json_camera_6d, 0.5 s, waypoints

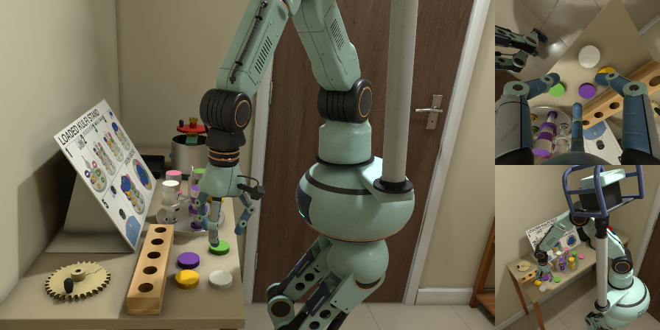R -56 136 805, -7 94 33, -94 5 -33, 62, tips 0 -39 146, 33 19 146, -34 19 146. Base. Camera 1292, 7 -94 -33
{"arm": {"position": [-0.056, 0.136, 0.805], "rotation": [0.329, 0.331, -0.884, -0.942, 0.050, -0.332], "gripper": 0.062, "thumb": [0.000, -0.039, 0.146], "index": [0.033, 0.019, 0.146], "middle": [-0.034, 0.019, 0.146]}, "base": [0.000, 0.000, 0.000]}

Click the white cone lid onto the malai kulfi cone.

{"arm": {"position": [-0.055, 0.191, 0.783], "rotation": [0.272, 0.333, -0.903, -0.960, 0.031, -0.278], "gripper": 0.062, "thumb": [0.000, -0.039, 0.146], "index": [0.033, 0.019, 0.146], "middle": [-0.034, 0.020, 0.146]}, "base": [0.000, 0.000, 0.000]}
